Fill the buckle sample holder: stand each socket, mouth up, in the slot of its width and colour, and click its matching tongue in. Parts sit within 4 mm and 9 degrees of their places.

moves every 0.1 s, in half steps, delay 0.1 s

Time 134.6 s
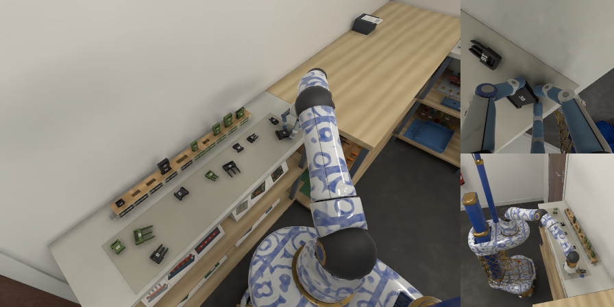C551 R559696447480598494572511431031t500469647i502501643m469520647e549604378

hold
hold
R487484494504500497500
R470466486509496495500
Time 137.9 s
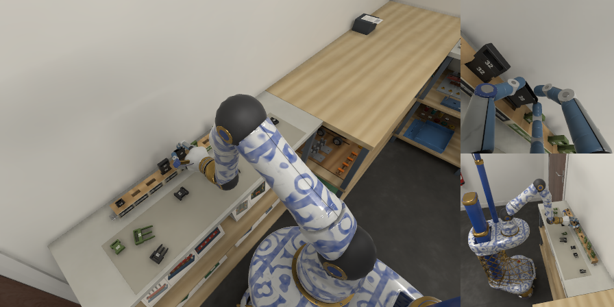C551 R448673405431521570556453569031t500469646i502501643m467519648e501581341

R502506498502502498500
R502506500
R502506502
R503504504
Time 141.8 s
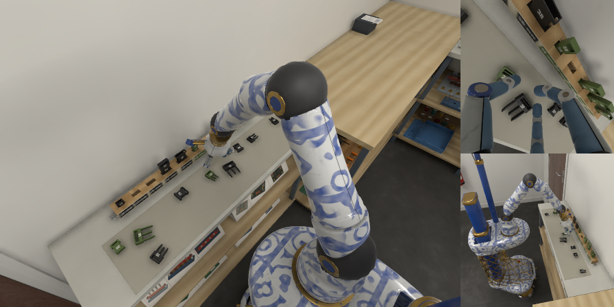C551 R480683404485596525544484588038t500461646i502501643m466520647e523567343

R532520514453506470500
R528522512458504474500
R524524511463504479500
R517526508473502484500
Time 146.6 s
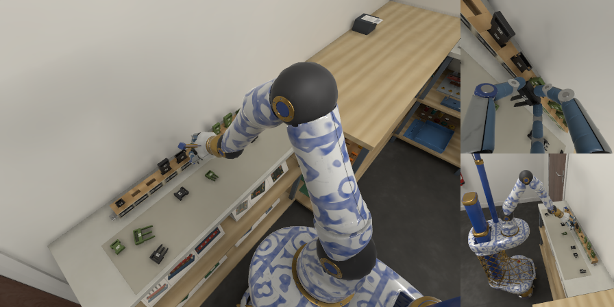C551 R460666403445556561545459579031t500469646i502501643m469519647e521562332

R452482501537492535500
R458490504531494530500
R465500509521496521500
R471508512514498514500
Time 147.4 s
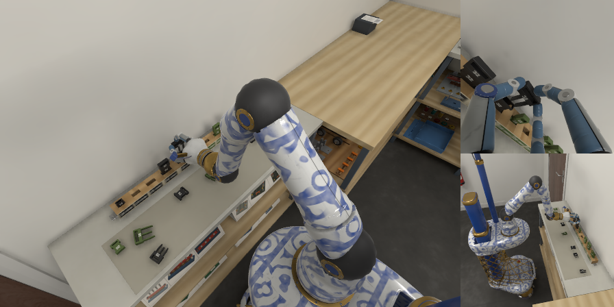C551 R448663405431521569554451569031t500469646i502501643m469519647e510573340

hold
R500502498504500497500
R497504496505500495500
R498508498503500495500
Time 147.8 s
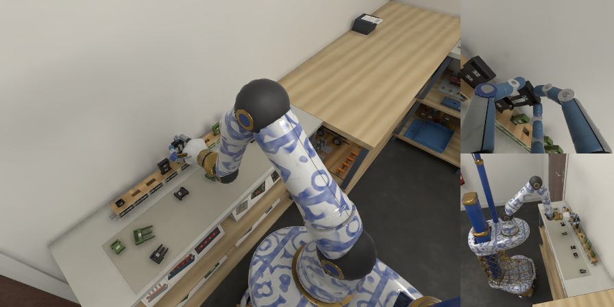C551 R448663405431521569553450568031t500469646i502501643m469519647e510573340

R500508500
R500510502
R500510500
R500512500
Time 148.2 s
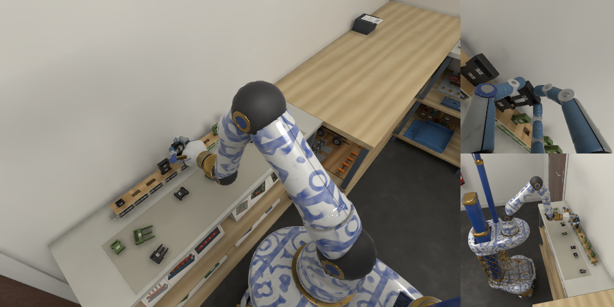C551 R447665404431521570552448567031t500469646i502501643m469519647e508574341

R500512500
R500512500
R500512500
R502510500
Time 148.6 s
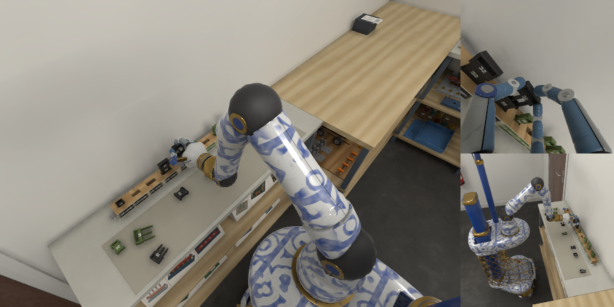C551 R447668404431521570552448567031t500469646i502501643m469519647e507577342

R500510500
R500512500
R500512500
R500512500
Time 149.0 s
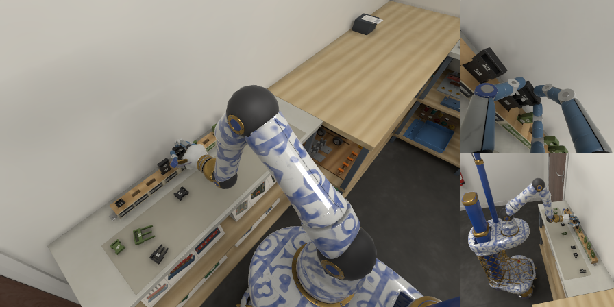C551 R447670404431521570552448567031t500469646i502501643m469519647e506579343

R500510500
R500510500
R500510500
R500512500
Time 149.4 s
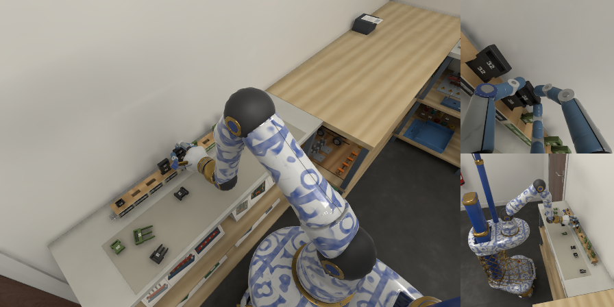C551 R447672404431521570552448567031t500469646i502501643m469519647e505581345

R500510500
R500508500
R500506500
R500508500
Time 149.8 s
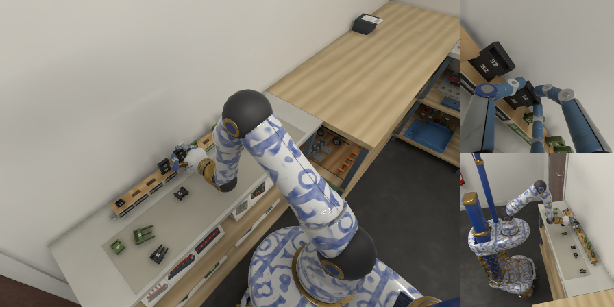C551 R447674404431521570552448567030t500469646i502501643m469520647e504582345

hold
R500508500
R500508500
R500500500500500500500
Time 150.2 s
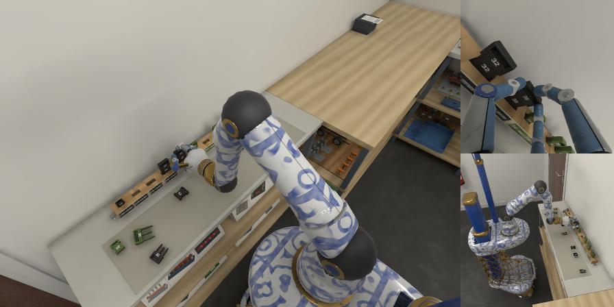C551 R447675404431521570553448567030t500470646i502501643m470521647e504583346

Rt500496502m502496500
Rt500494502
Rt500493502
hold
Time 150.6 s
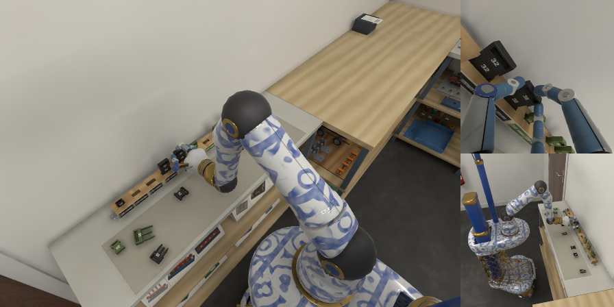C551 R447675405431521570553448567032t500466648i502501643m471520647e504582346

Rt500501499
Rt500504499i500501500
R500500500498500498500t500504499
Rt500503499
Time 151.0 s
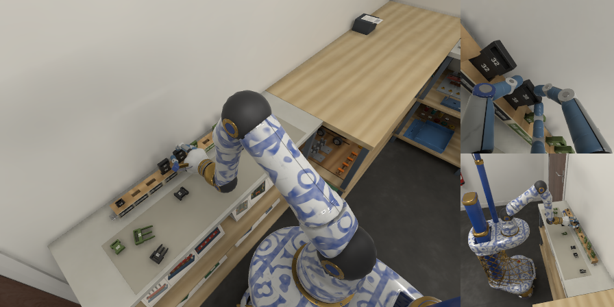C551 R447675405432521570552448567032t500465647i503501643m471520647e504582345

R500498500500500500500t500504499i499501499m501496500
Rt500506498i499500500
Rt500507498m502496500
Rt500508497i500499500
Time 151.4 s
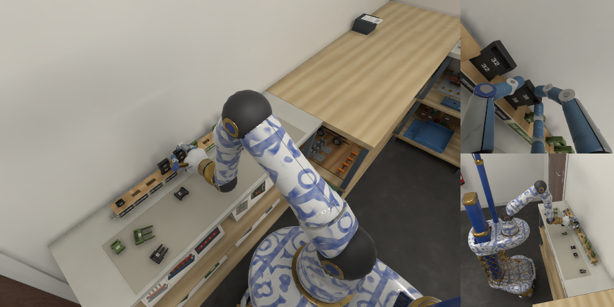C551 R447675405432521570552448567031t500467647i502502643m471520647e504582345

Rt500507498
hold
Rt500495499i500498499m498501500
Rm496501500
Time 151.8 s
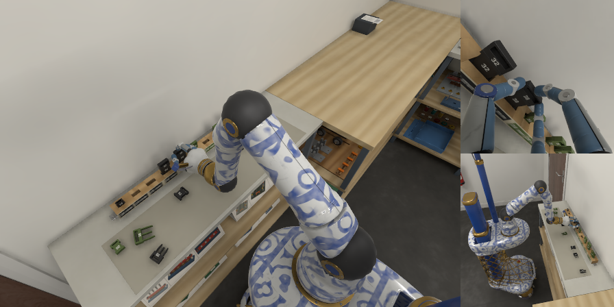C551 R447675405432521570552448567031t500469646i502502643m470521648e504582345

Rt500494499i500497499
Rt500495501i500499500
Rt500498501i500501500m500500499
Rm501499499
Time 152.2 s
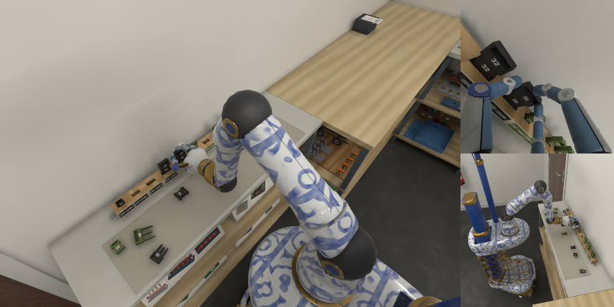C551 R447675405432521570552448567037t500462646i502500642m467522647e504582345

Rm501499500
Rm500499500
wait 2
R511494478498498498500
R518488455493496493500
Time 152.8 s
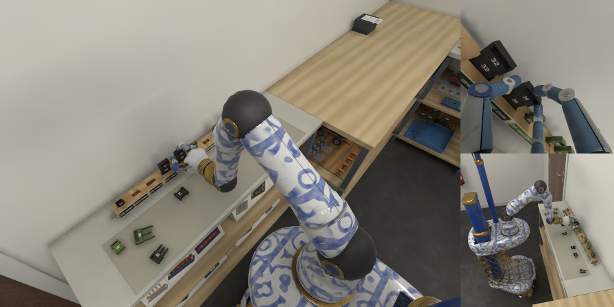C551 R448674403431522569552448568037t500462646i502501642m467521647e504581345

R510486430487490480500
R493494412481482466500t500499501m500499500
R478500406480476456500
R469504410481472452500m499499499
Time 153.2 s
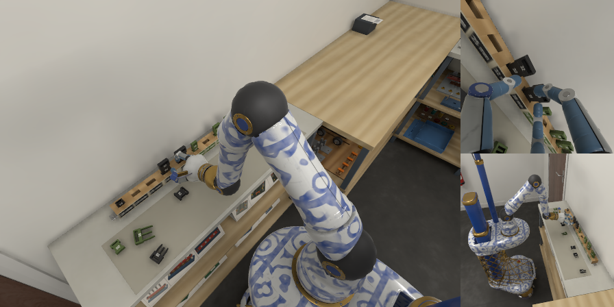C551 R447674386431544558532448579038t500461647i502501642m467521647e510568334

R464508416483470452500
R458510419483468452500
R455510424485466450500
R453510428487466449500
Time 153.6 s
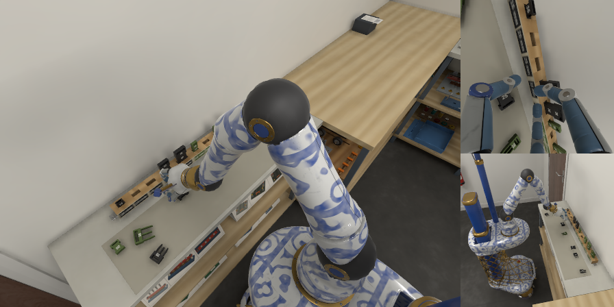C551 R440676370439569539501451587038t500461647i502501642m466520646e513563325

R452512430489466451500
R452514432489466451500
R450516432491466449500
R450516434493468449500
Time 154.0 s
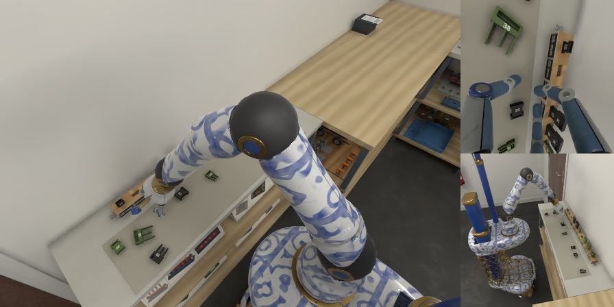C551 R430680355460589520463465586038t500461647i502501642m466520646e508564319

R450518436495468448500
R453520438495468448500
R455522442495470452500
R456524446495472454500
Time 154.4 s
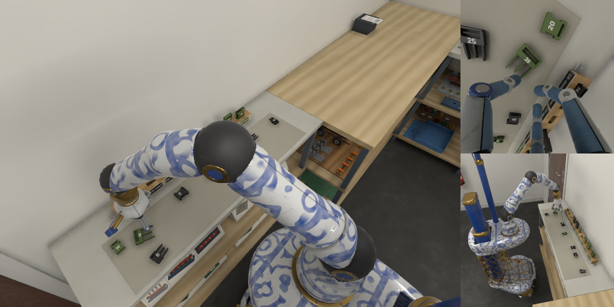C551 R419685339496600509432491573038t500461647i502501642m466520646e490579317

R465522454497478462500
R473522464498484470500
R482522476499490480500
R490522485500494488500
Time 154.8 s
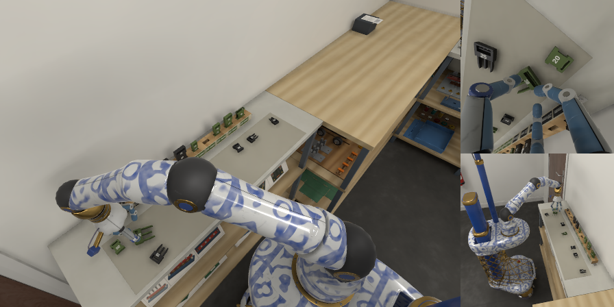C551 R414689331518598507423509563038t500461647i502501642m466520646e478598314

R497514492
hold
R500500500
hold
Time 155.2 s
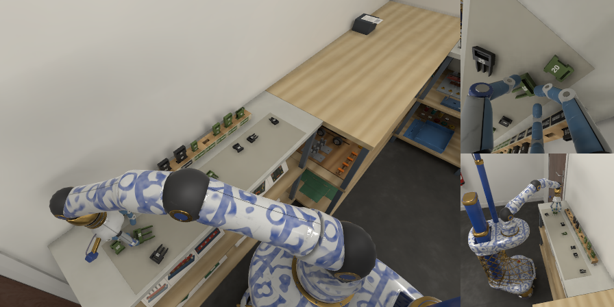C551 R413691330520598508423510563038t500461647i502501642m466520646e476600313

hold
R504502497
R505506493
R505508493
R501510496
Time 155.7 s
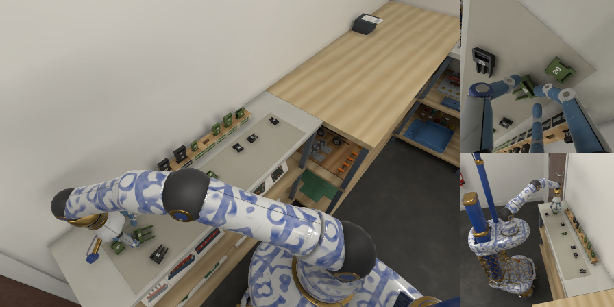C551 R414693329519598508423510563038t500461647i502501642m466520646e477600313

R500510500
R500512500498500500500
R500512500
R500510500
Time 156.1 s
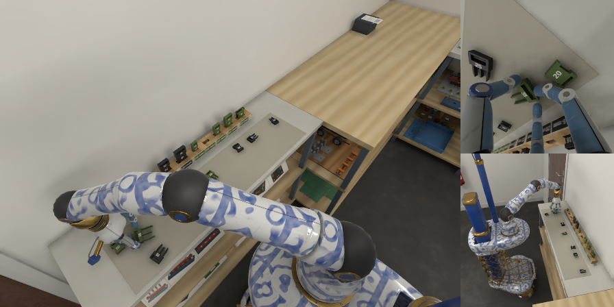C551 R414695329519598507423511563038t500461647i502501642m466520646e476601313

R500508500
hold
hold
R500500500
